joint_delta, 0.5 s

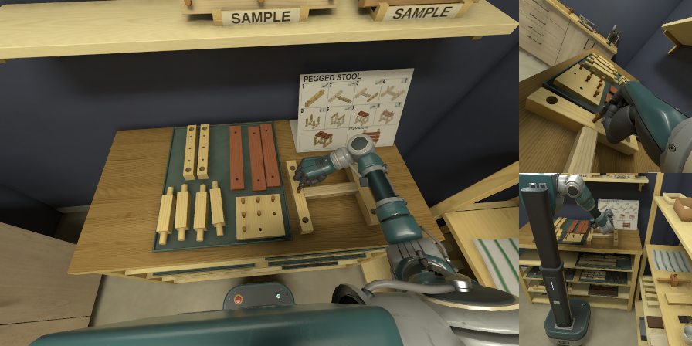R joints 15 32 -11 79 90 -93 -86, 441 -175 940, -9 33 -94, -3 94 33, 0, tips 21 44 81, 17 49 125, 6 44 74, -10 41 67, -22 39 60. Torso joints 878. Base. Head -4 59. Camera 119 -9 1584, 51 -3 -86, -7 -100 0

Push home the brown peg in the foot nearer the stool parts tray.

R500498497486495502489500t500500500i500499500m500500500r500500501l500500500 T499 B500500500
